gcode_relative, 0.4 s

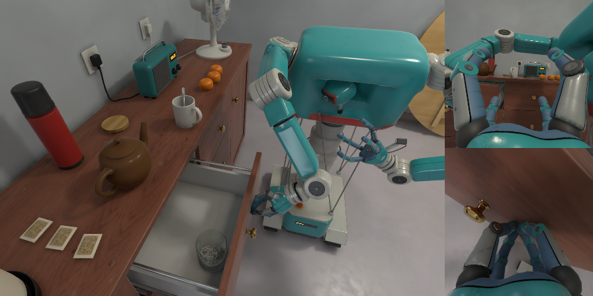R 565 -247 104, 15 -75 -65, -98 0 -22, 6, tips 0 -9 124, 3 0 121, 0 10 124, -9 0 123. L 312 15 252, 0 -86 52, -66 39 65, 111, tips 0 63 123, 62 0 123, 0 -62 123, -62 0 123. Camera 1022 -207 770, -71 -22 -67, -28 96 -2

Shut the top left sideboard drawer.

T1 G91 G1 X0.6 Y-70.2 Z0.0 A-2.2 B-0.5 C-0.7 S0.0
T1 M100 (index) 4.2 0.0 1.4
T1 M100 (middle) 0.0 -1.2 -0.2
T2 G91 G1 X0.0 Y0.0 Z0.0 A0.0 B0.0 C0.0 S111.4
